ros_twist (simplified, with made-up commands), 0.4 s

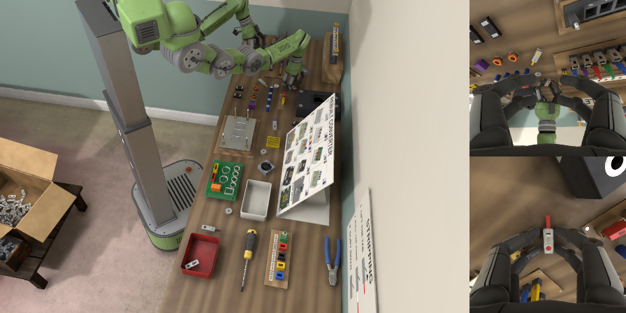R 669 -98 855, 0 0 -100, -97 -23 0, 23, tips 18 -20 147, 18 19 147, -18 20 147, -18 -20 146. L 566 64 982, 24 -39 -89, 85 52 0, 32, tips 18 24 131, 18 -23 131, -18 -24 131, -18 24 130. Base. Camera -272 -1143 1990, 32 54 -78, 86 -50 0

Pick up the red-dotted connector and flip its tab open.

right_twist: {linear: {x: 0.000, y: 0.000, z: 0.000}, angular: {x: 0.00, y: 0.00, z: 0.00}}
right_gripper: {position: 0.008}
right_thumb: {thumb_x: 0.000, thumb_y: 0.012, thumb_z: 0.000}
right_index: {index_x: 0.000, index_y: -0.010, index_z: 0.000}
right_middle: {middle_x: 0.000, middle_y: -0.016, middle_z: 0.000}
right_ring: {ring_x: 0.000, ring_y: 0.012, ring_z: 0.001}
left_twist: {linear: {x: 0.000, y: 0.000, z: 0.000}, angular: {x: 0.00, y: 0.00, z: 0.00}}
left_gripper: {position: 0.032}
left_thumb: {thumb_x: 0.000, thumb_y: 0.000, thumb_z: 0.000}
left_index: {index_x: 0.000, index_y: 0.000, index_z: 0.000}
left_middle: {middle_x: 0.000, middle_y: 0.000, middle_z: 0.000}
left_ring: {ring_x: 0.000, ring_y: 0.000, ring_z: 0.000}
cmd_vel: {linear: {x: 0.000, y: 0.000}, angular: {z: 0.000}}
